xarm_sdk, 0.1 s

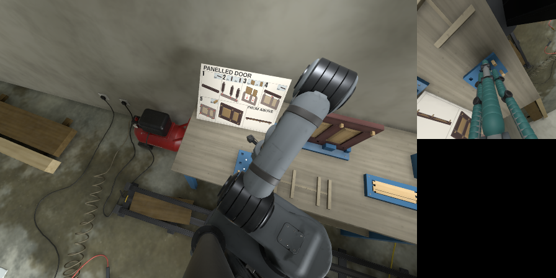R 288 148 897, -8 -2 -100, -92 -38 8, 27. Base. Camera -11 203 1718, 33 23 -91, 57 -82 0
arm.set_servo_cartesian([288.0, 147.7, 896.9, 175.7, 0.8, -67.7])
arm.set_gripper_position(180)
base.move(0.0, 0.0, 0.0)

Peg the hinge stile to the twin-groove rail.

arm.set_servo_cartesian([270.2, 155.5, 895.8, 172.1, 0.3, -71.5])
